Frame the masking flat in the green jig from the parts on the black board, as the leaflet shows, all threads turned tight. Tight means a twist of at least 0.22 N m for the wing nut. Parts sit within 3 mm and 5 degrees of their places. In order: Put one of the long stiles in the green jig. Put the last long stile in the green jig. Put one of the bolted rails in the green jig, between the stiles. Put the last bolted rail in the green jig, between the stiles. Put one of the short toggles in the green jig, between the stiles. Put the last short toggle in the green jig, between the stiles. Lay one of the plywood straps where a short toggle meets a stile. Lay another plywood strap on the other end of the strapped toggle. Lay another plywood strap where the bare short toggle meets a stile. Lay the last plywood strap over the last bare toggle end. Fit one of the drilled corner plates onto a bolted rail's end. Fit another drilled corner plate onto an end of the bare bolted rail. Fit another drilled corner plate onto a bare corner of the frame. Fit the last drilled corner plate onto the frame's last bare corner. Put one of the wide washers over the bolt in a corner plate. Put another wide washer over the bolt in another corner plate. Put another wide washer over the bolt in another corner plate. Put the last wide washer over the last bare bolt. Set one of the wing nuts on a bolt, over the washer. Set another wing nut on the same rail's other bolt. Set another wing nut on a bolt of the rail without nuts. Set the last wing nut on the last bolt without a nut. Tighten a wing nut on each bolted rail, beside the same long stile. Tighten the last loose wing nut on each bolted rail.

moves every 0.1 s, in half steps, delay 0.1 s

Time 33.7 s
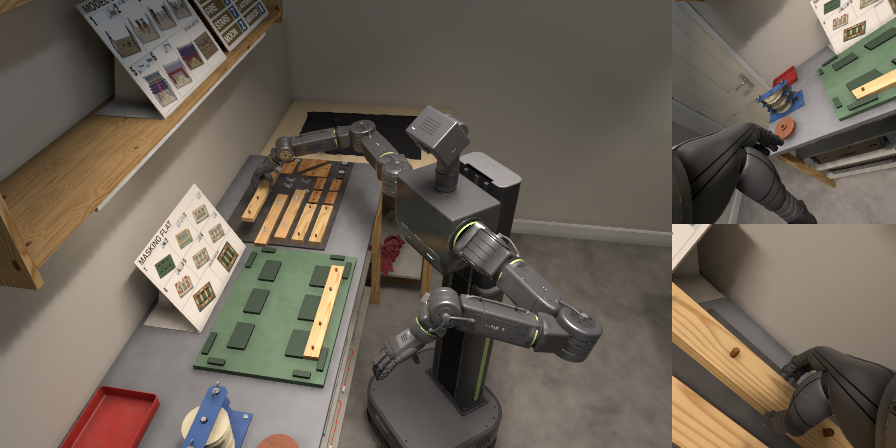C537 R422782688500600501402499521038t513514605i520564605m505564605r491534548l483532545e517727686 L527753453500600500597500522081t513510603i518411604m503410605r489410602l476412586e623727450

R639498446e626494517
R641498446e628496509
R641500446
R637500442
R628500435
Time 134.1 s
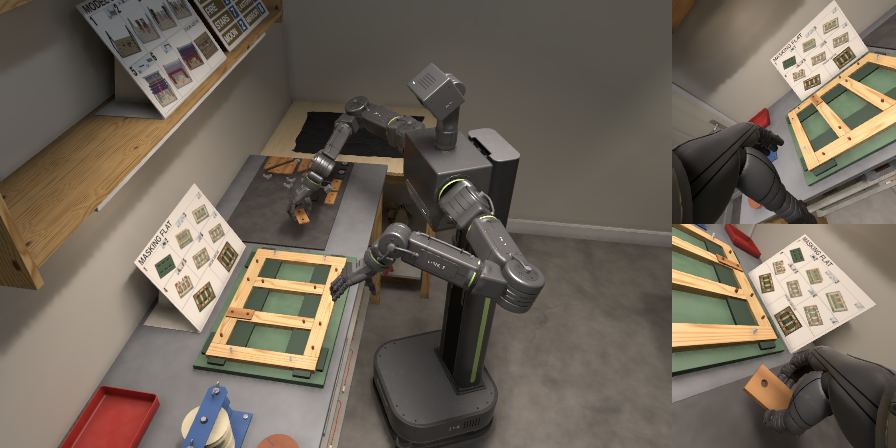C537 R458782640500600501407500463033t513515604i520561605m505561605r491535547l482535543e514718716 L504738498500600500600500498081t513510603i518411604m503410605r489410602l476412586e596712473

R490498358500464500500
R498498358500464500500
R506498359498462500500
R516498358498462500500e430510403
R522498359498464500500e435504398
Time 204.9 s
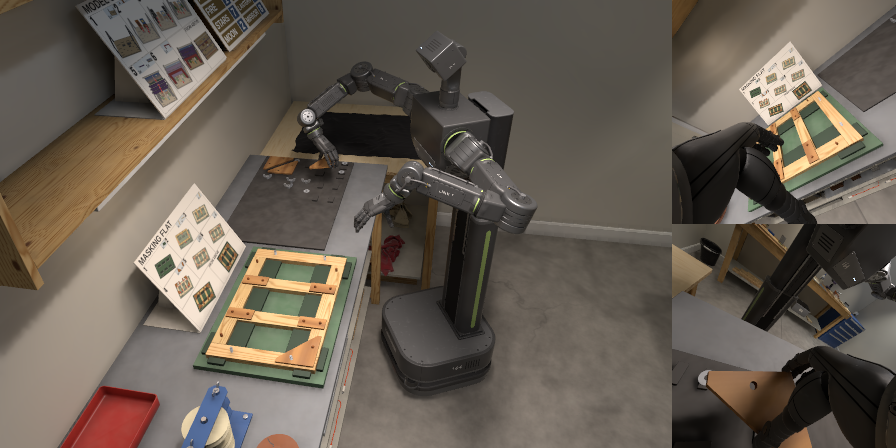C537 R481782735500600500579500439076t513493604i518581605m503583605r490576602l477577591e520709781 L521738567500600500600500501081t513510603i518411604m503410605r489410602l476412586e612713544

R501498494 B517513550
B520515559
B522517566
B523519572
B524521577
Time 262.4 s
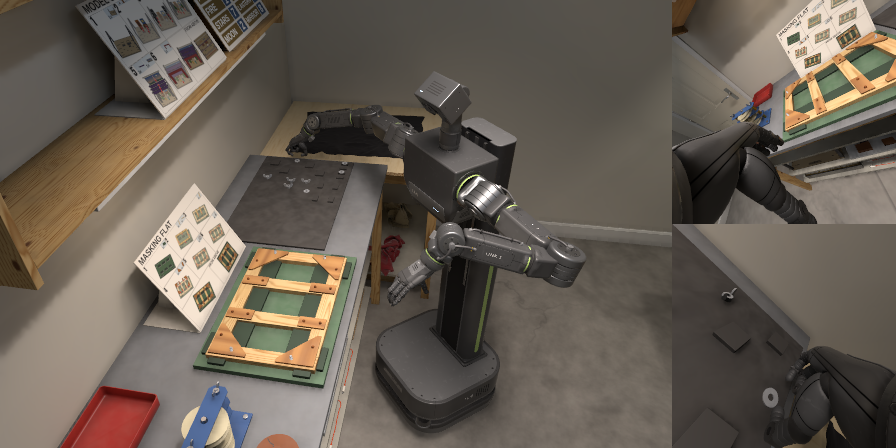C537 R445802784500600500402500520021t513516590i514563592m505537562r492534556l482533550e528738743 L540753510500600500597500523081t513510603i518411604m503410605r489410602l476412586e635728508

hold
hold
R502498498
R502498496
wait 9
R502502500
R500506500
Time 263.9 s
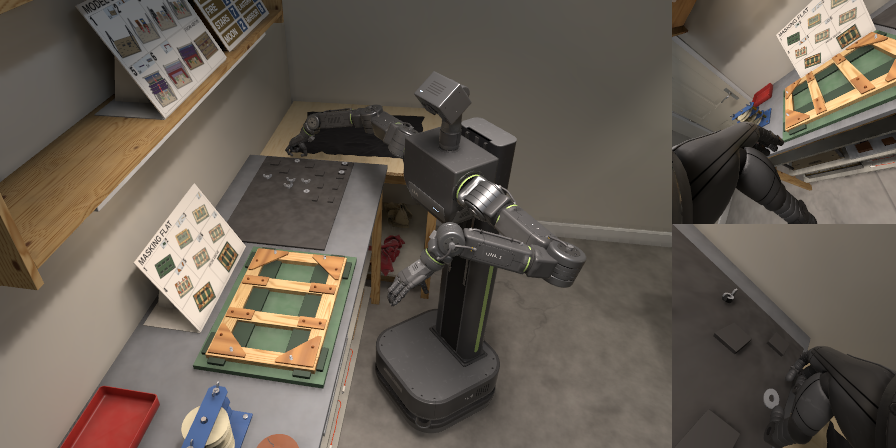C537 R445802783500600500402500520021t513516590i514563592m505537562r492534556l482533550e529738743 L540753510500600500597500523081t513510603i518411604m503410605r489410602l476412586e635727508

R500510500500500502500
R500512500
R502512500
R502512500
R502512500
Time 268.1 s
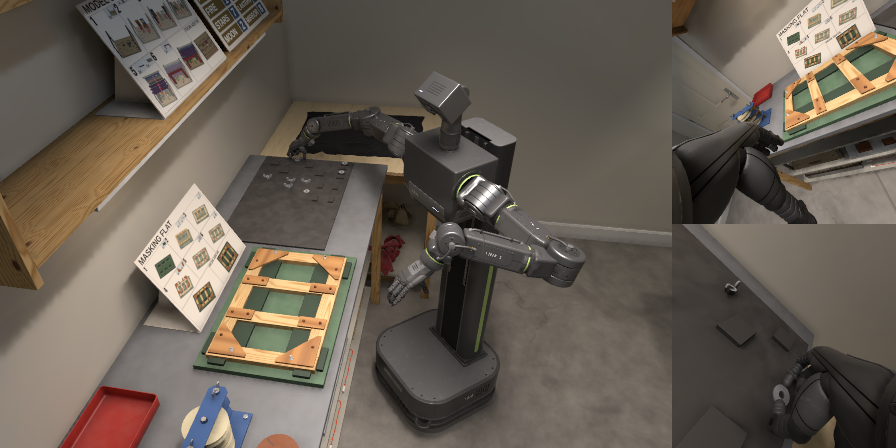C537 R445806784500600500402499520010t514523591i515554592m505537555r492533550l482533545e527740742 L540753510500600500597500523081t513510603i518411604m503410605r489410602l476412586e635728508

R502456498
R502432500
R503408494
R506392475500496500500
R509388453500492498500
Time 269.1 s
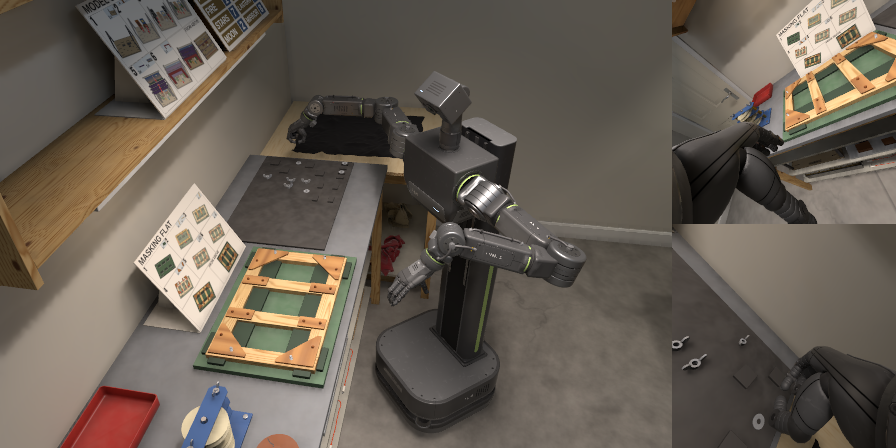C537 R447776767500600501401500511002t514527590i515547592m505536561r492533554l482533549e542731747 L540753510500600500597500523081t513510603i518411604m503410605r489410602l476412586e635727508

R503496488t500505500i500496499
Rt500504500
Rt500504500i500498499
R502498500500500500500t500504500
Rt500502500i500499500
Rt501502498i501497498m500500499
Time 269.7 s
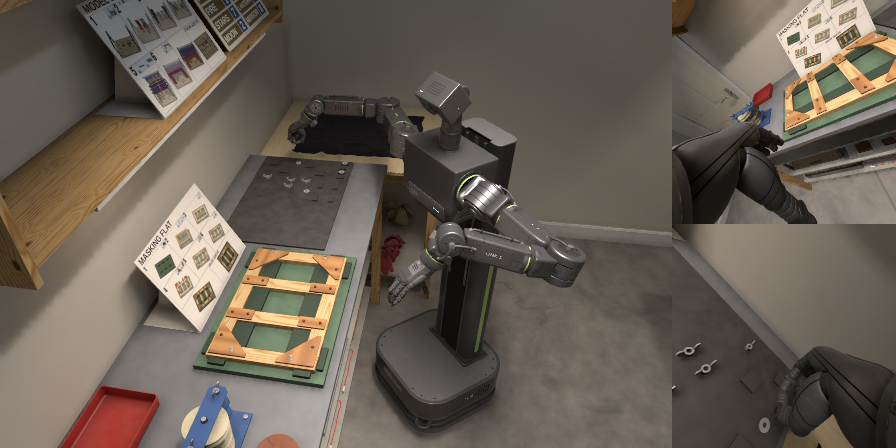C537 R448775765500600501400500509000t514534591i516544592m505537563r492534555l482533550e543731747 L540753510500600500597500523081t513510603i518411604m503410605r489410602l476412586e635727508

Ri501496498m500500497r500500498l500500498
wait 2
R502500502500506500500t500500499i500500499r500500499
R501502508500516500500t500493502i499509501m500500501r500500501l501500501
R500506516500532500500t499486502i498517501m500500502
R499512526500548502500t499485501i497517500r500500502
R497516534500562502500t499489500i498513499m500500502l500500501
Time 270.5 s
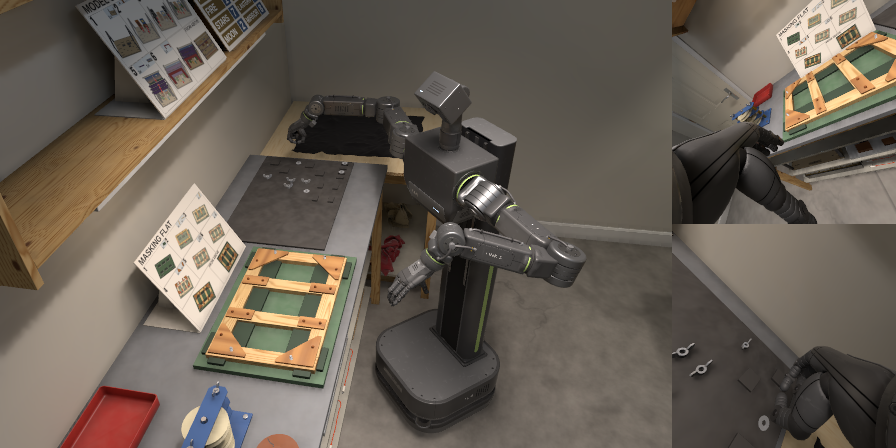C537 R448776766501600500401500517003t514528591i516550592m505537561r492533554l482533549e543731747 L540753510500600500597500523081t513510603i518411604m503410605r489410602l476412586e635727508

R498518538500570502500t500493500l500500501
R498518538500574500500t500497499i500503500
R498518540502574500500e467494495
R496532539502572502500e461500492
R498558536502568502500e455506490 Le500500500
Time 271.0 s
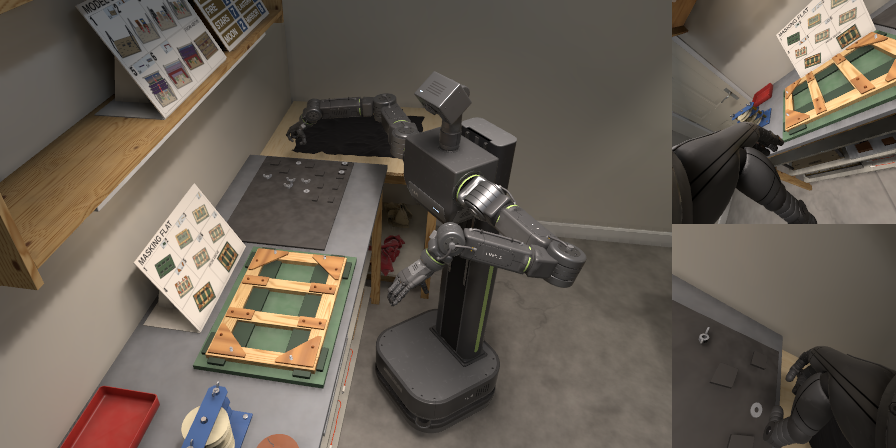C537 R447780773500600499420501560021t514516591i514563591m505537562r492534555l482533550e540728747 L540753510500600500597500523081t513510603i518411604m503410605r489410602l476412586e635728508

R499582528502552502500e453508489
R500600518502532500500
R501592508
R502572502
R504544500500502500500
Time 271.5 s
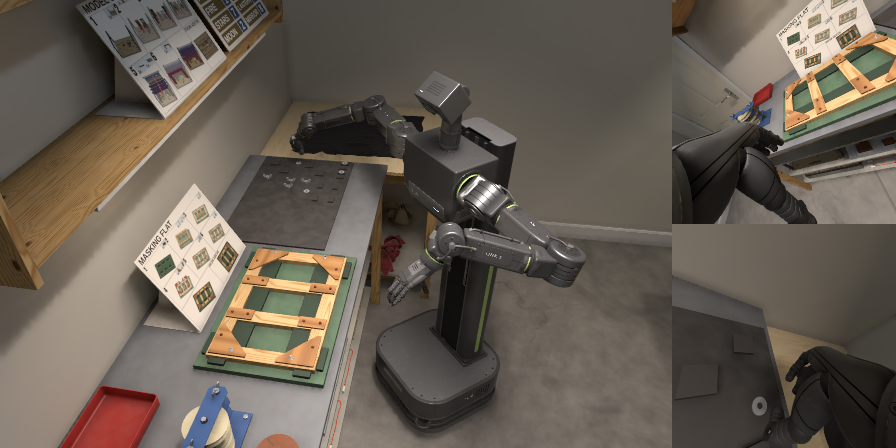C537 R446796778500600500444500583021t514516590i514563591m505537562r492534555l482533550e531729745 L540753510500600500597500523081t513510603i518411604m503410605r489410602l476412586e635727508

R504522500
hold
hold
hold
hold
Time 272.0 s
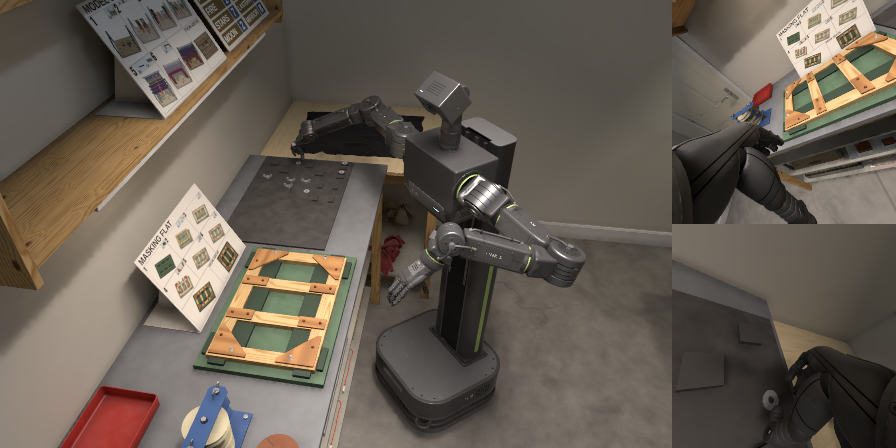C537 R446802778500600500444500583021t514516590i514563591m505537562r492534555l482533550e528730744 L540753510500600500597500523081t513510603i518411604m503410605r489410602l476412586e635727508

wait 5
R502500500
R502504500
R502510500
R502512500
R502512500
R502512500
R502514500
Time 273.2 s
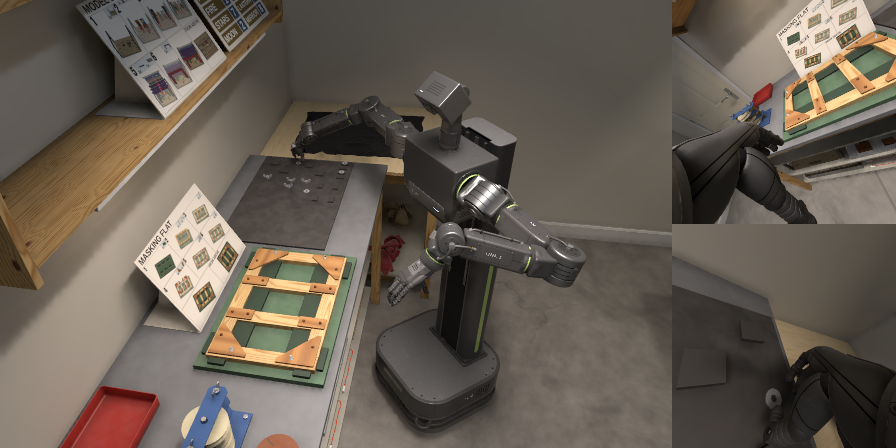C537 R446804779500600500444500583021t514516590i514563591m505537562r492534555l482533550e527730744 L540753510500600500597500523081t513510603i518411604m503410605r489410602l476412586e635727508

R502514500
R502512500
R502512500
R502512500
R502512500
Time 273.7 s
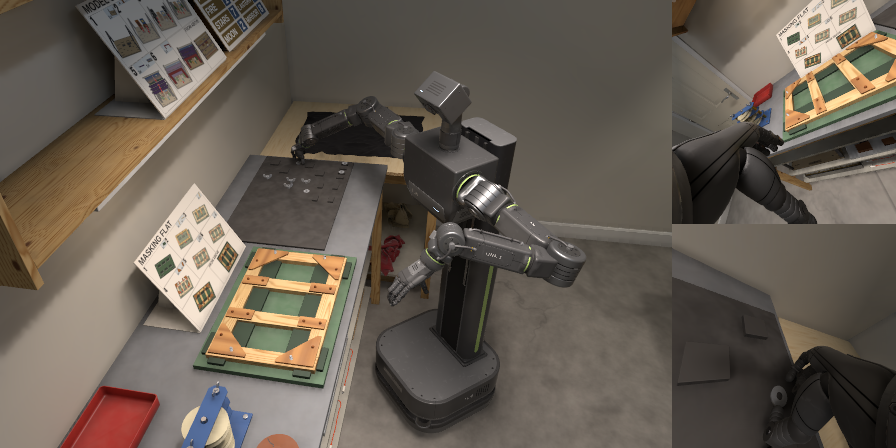C537 R446807779500600500444500583021t514516590i514563591m505537562r492534555l482533550e526730743 L540753510500600500597500523081t513510603i518411604m503410605r489410602l476412586e635727508

R502510500
R502506500
R502498500
hold
hold
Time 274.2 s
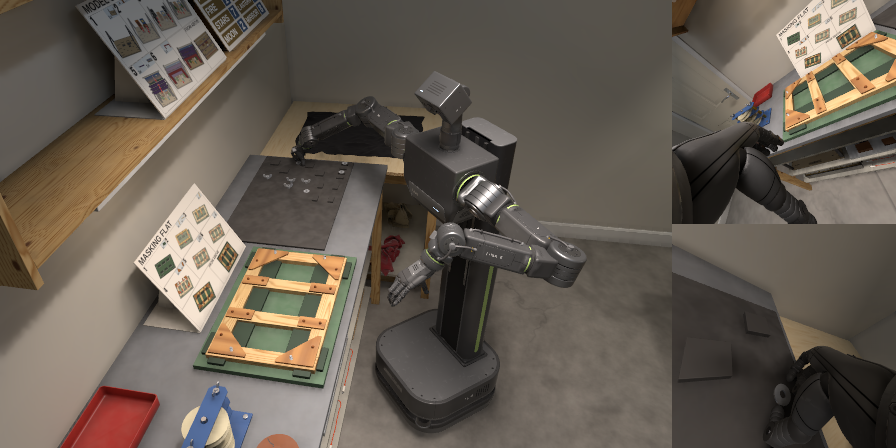C537 R446808779500600500444500583021t514516590i514563591m505537562r492534555l482533550e525730743 L540753510500600500597500523081t513510603i518411604m503410605r489410602l476412586e635727508

Ri499500501
Ri499500501
hold
Rt500503500i500497500
Rt501505500i501495500
hold
Rt500503500i500495500
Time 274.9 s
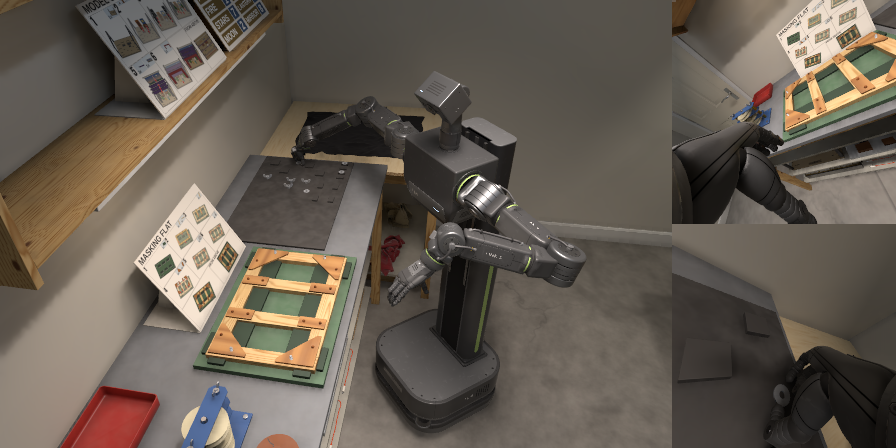C537 R446808779500600500444500583018t514518590i514561591m505537562r492534555l482533550e525730743 L540753510500600500597500523081t513510603i518411604m503410605r489410602l476412586e635727508

Rt500502500i500495500
Ri500495500
Rt500502500i500495500
Rt500503500i500495500
Rt500503500i500495500
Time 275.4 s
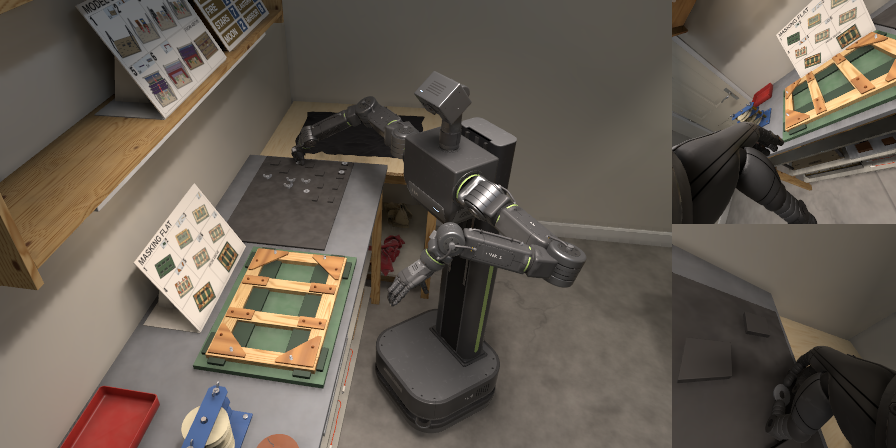C537 R446808779500600500444500583010t514522590i515554591m505536562r492534555l482533550e525730743 L540753510500600500597500523081t513510603i518411604m503410605r489410602l476412586e635727508

Rt500501499i500499499
Rt501504498i501496498m500500498r500500498l500500498
Rm500500497
Rt501505498i501495498r500500497
Rm500500497l500500498
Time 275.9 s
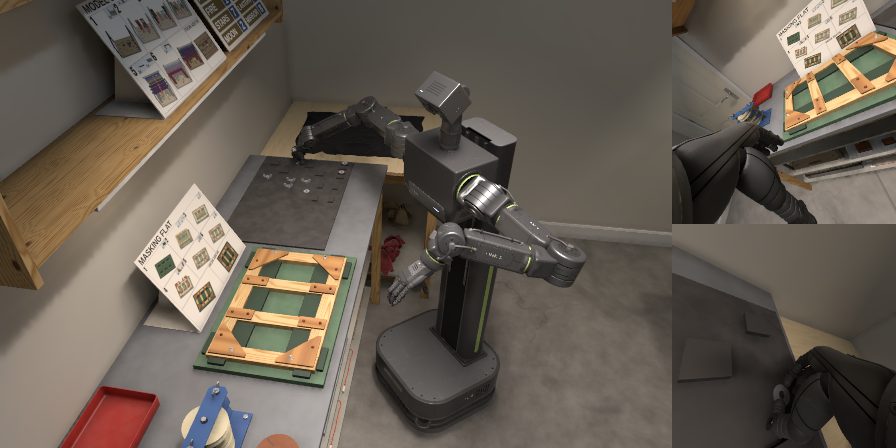C537 R446808779500600500444500583010t515523591i515553592m505537560r492533554l482533548e525730743 L540753510500600500597500523081t513510603i518411604m503410605r489410602l476412586e635727508

hold
Rt500504498m500500497r500500498l501500498
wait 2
R502492500m500500498r500501498l500501499
R502486500
R502478500
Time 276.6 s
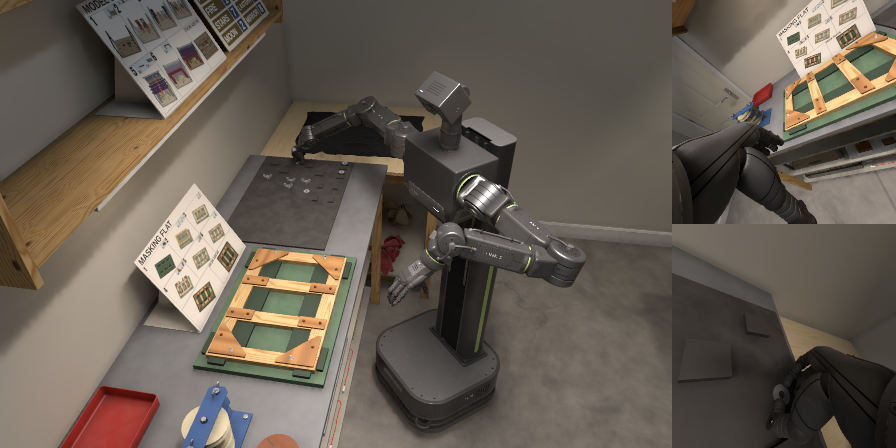C537 R446807779500600500444500583009t515523591i515553592m505537556r492534550l483533545e525730743 L540753510500600500597500523081t513510603i518411604m503410605r489410602l476412586e635727508

R502472500
R502460500m500501499r499501499l500501499
R502444500
R504414496
R505390485500496502500
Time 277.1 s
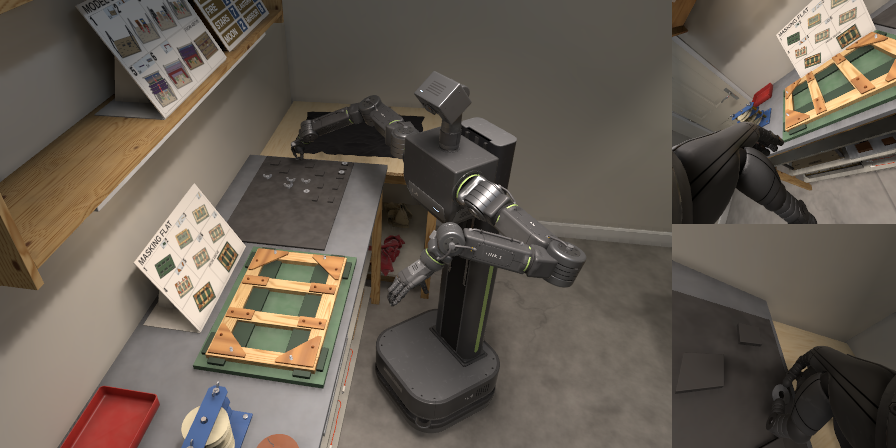C537 R446800778500600500444500583010t515523591i515553592m505537554r491535549l482535544e528729744 L540753510500600500597500523081t513510603i518411604m503410605r489410602l476412586e635727508

R510382459500486502500
R515388428500476500500e560492514
R520406399500466500500e560496512
R522422379500460500500e551502509
R525436367498456500500
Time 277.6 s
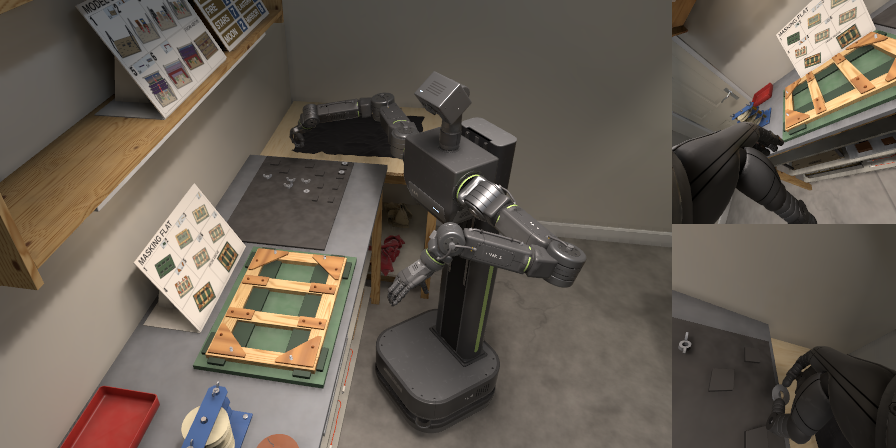C537 R448779767499600501434499575010t515523591i515553592m505538554r491535549l482535544e539727746 L540753510500600500597500523081t513510603i518411604m503410605r489410602l476412586e635727508

R524444363498456498500
R526446361498454498500
R526448361498454498500e518478502 Le500502500
R526448363498456500500e510466499
R525450369498458498500e504464500
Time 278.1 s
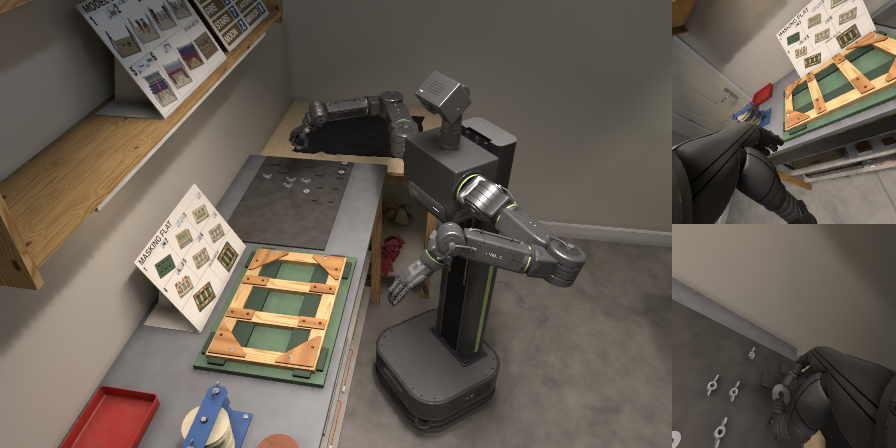C537 R453767739499600500414499551010t515523591i515553592m505538554r491535549l482535544e546726747 L540753510500600500597500523081t513510603i518411604m503410605r489410602l476412586e635727508

R521458389498464498500e496472498
R516468416498472498500e496474498
R511482449498482498500
hold
hold
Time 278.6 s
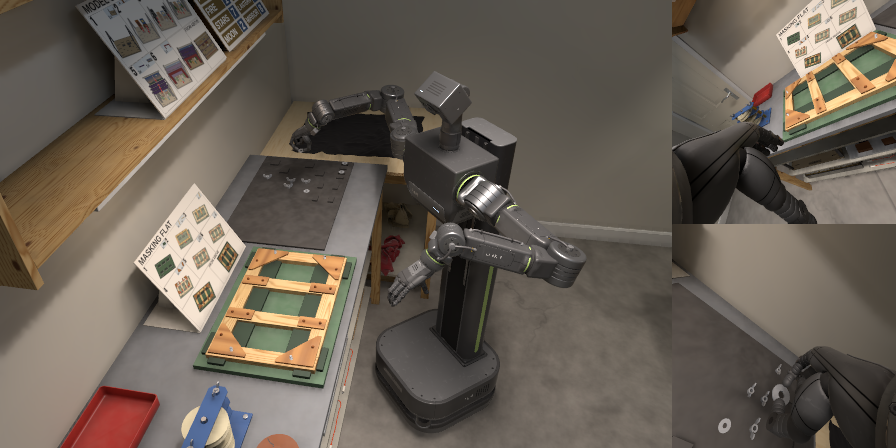C537 R456760721500600500405500532010t515523591i515553592m505538554r491535549l482535544e546720747 L540753510500600500597500523081t513510603i518411604m503410605r489410602l476412586e635727508

hold
hold
B500501501
B504505507
B510513520
B517523535
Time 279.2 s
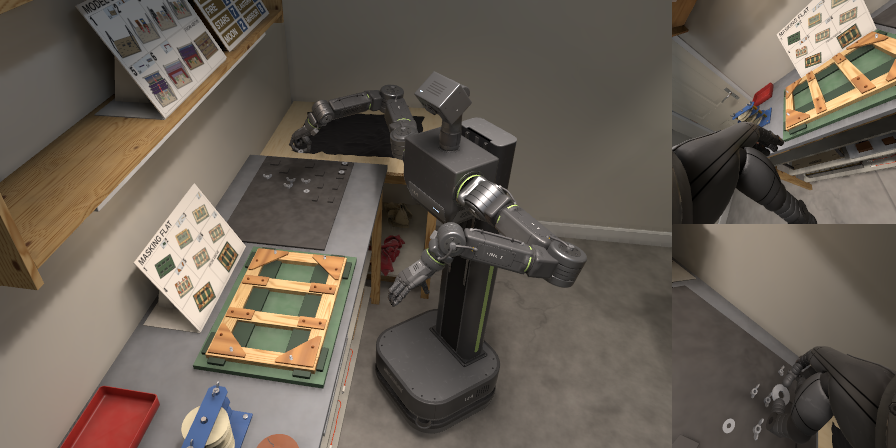C537 R455760719500600499405500531010t515523591i515553592m505538554r491535549l482535544e545720746 L541753509500600500597500524081t513510603i518411604m503410605r489410602l476412586e636728508

B523532548
B528540559
B532546567
B534549572
B534550574
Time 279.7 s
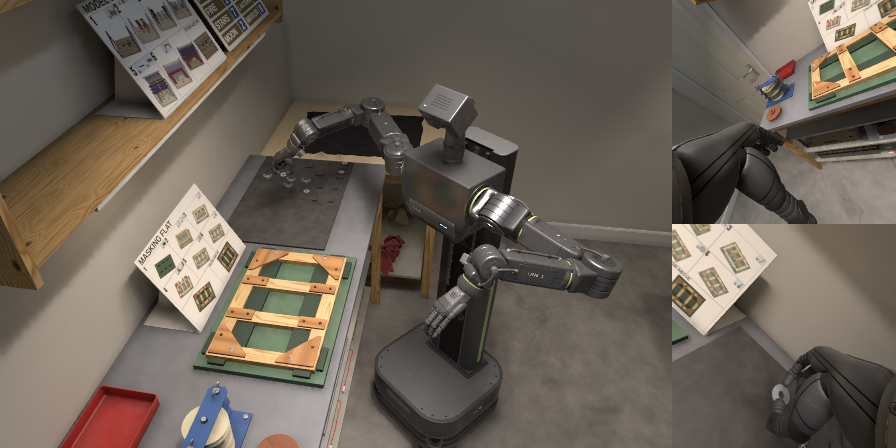C537 R440760670500600499401500513010t515523591i515553592m505538554r491535549l482535544e523720713 L563753480500600500591500541081t513510603i518411604m503410605r489410602l476412586e656728496

R502498502500500502500 B534550574
B532547570
B529542562
B525536552
B520527541
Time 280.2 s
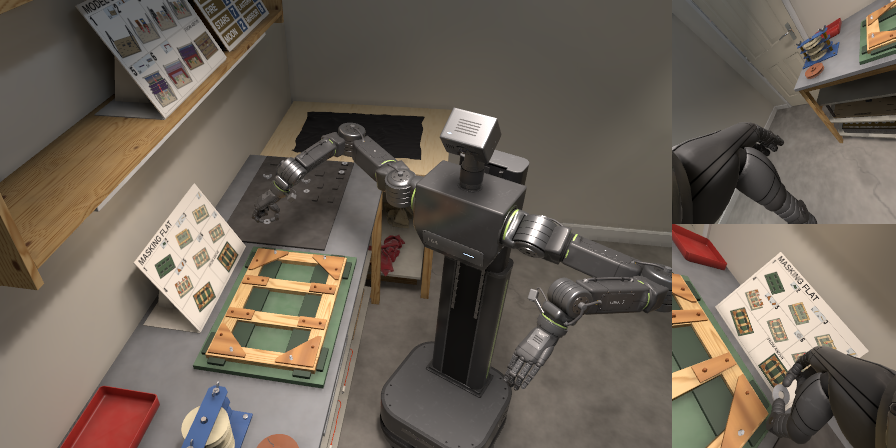C537 R435760598500600500401500487010t515523591i515553592m505538554r491535549l482535544e504720663 L602753446500600500577500563081t513510603i518411604m503410605r489410602l476412586e688728487

B513517527
B506508512
hold
hold
R500500502
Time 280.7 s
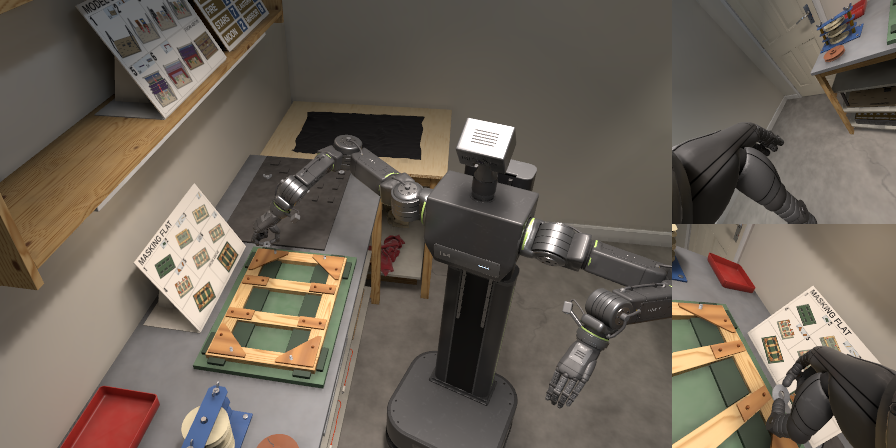C537 R437760574500600500402500478010t515523591i515553592m505538554r491535549l482535544e501720645 L617753438500600500572500570081t513510603i518411604m503410605r489410602l476412586e699728485

hold
hold
hold
hold
hold
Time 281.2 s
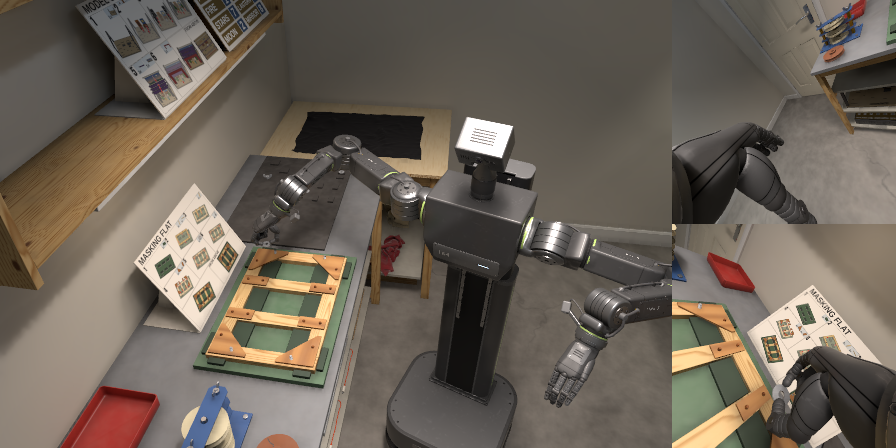C537 R437760575500600500402500478010t515523591i515553592m505538554r491535549l482535544e501720645 L617753438500600500572500570081t513510603i518411604m503410605r489410602l476412586e699728485

R496504484500492500500
R490510463500482500500
R481520434500468500500
R473528408500458500500
R467534389500448500500
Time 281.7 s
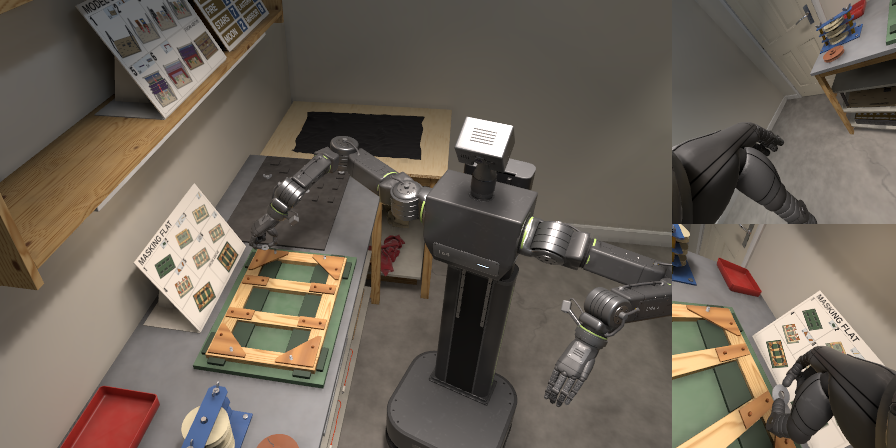C537 R436761570500600500404500471010t515523591i515553592m505538554r491535549l482535544e497720642 L617753438500600500572500570081t513510603i518411604m503410605r489410602l476412586e699728485

R466538377500444500500
R465538373498442502500
R465540373498440502500
R465540373498440502500
R465538373498440502500
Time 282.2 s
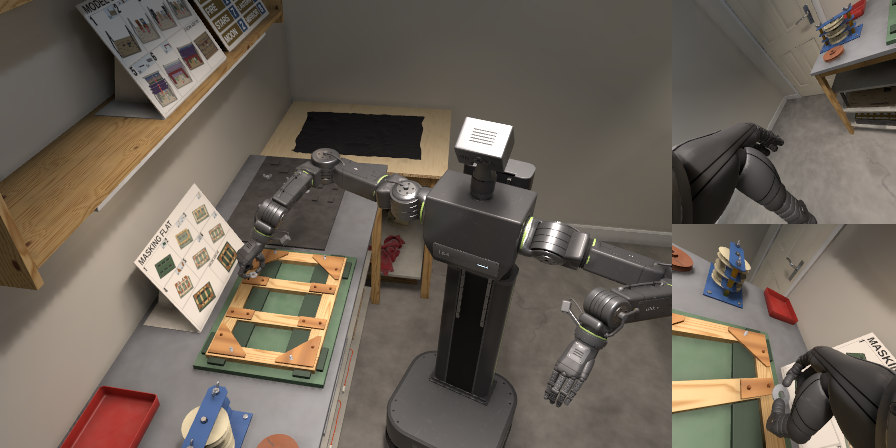C537 R428769546501600500422501437010t515523591i515553592m505538554r491535549l482535544e482723627 L616753438500600500572500570081t513510603i518411604m503410605r489410602l476412586e699728485

R463538371498440502500
R463538371498440502500
R463540371498440502500e458532360
R465542375498442502500
R471552392498450502500t499504498
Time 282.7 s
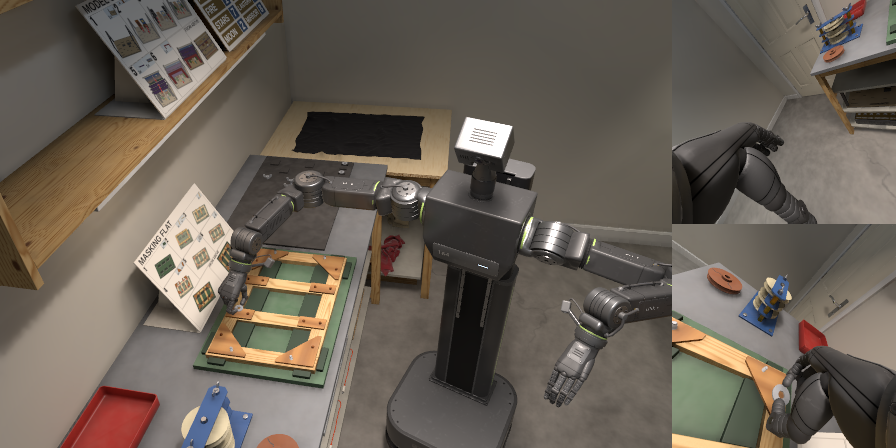C537 R420777520501600501456501410010t515523591i515553592m505538554r491535549l482535544e471730602 L617753438500600500572500570081t513510603i518411604m503410605r489410602l476412586e699728485

R479562416498462502500
R489560449498476502500
R496550476
R499530492
hold
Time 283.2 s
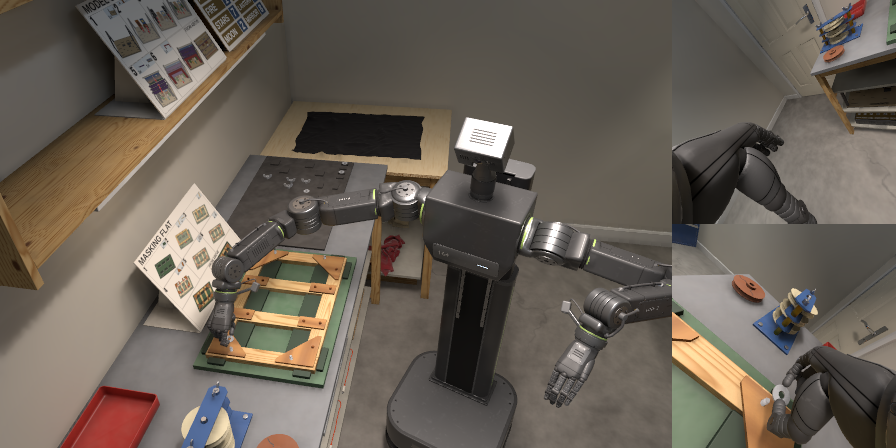C537 R416789504501600500480500402010t514523591i515553592m505538554r491535549l482535544e469737580 L617753438500600500572500570081t513510603i518411604m503410605r489410602l476412586e699728485

hold
hold
R502500502
hold
hold
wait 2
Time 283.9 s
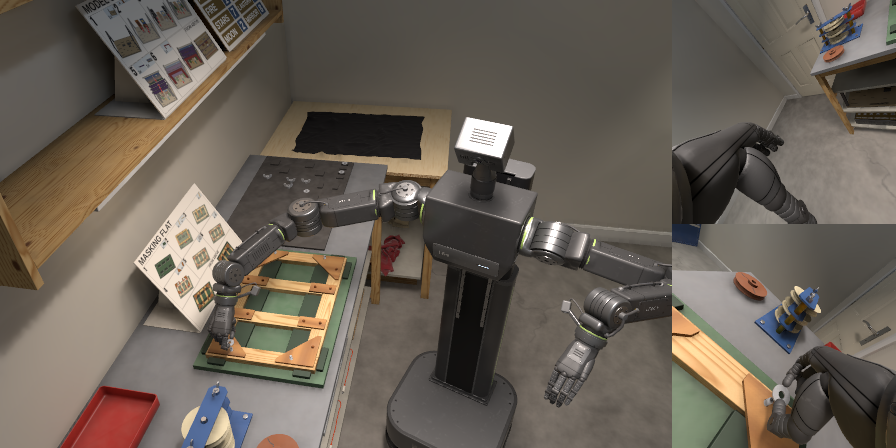C537 R416791503500600500480500402010t514523591i515553592m505538554r491535549l482535544e469738580 L617753438500600500572500570081t513510603i518411604m503410605r489410602l476412586e699728485

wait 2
R500500502
R500504502
R500508502
R502510502
R502512502
R502512502
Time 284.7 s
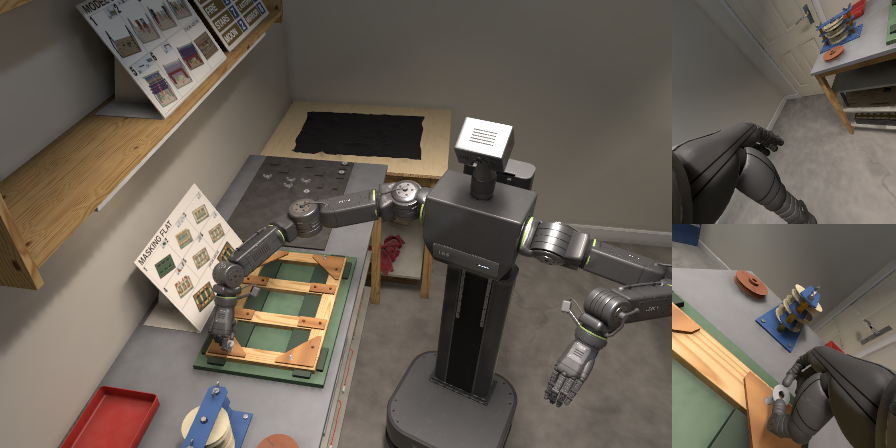C537 R415792503500600500480500402010t514523591i515553592m505538554r491535549l482535544e469738579 L617753438500600500572500570081t513510603i518411604m503410605r489410602l476412586e699728485

R502514502
R502514502
R502514502
R502514502
R502514502
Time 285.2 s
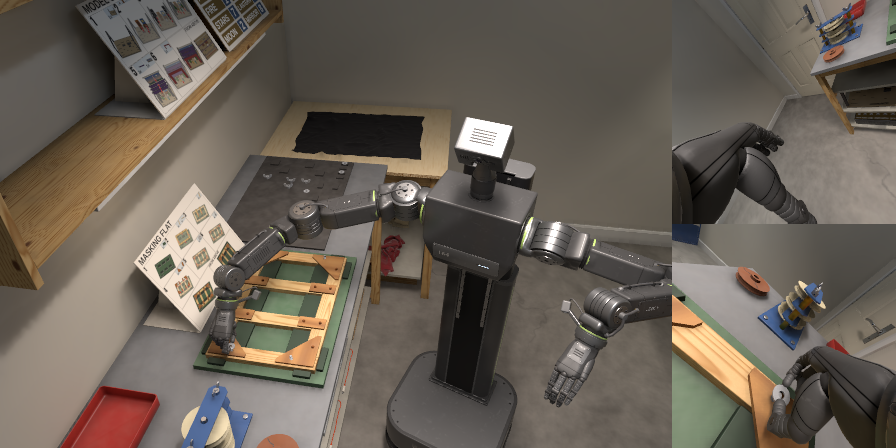C537 R415795504500600500480500402010t514523591i515553592m505538554r491535549l482535544e469740579 L617753438500600500572500570081t513510603i518411604m503410605r489410602l476412586e699728485

R500512500
R500512502
R500512502
R502510502
hold
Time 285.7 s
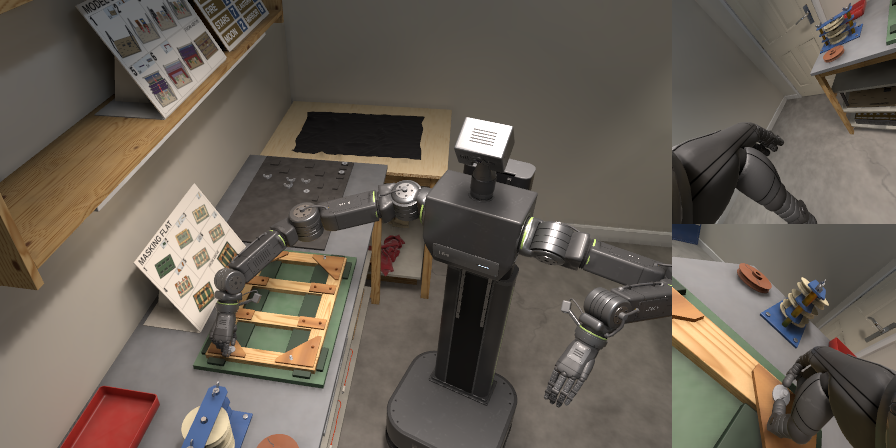C537 R415798503500600500480500402010t514523591i515553592m505538554r491535549l482535544e470741578 L617753438500600500572500570081t513510603i518411604m503410605r489410602l476412586e699728485

hold
hold
Rt501503499
Rt500501499i500498499
Rt500499500i500501500
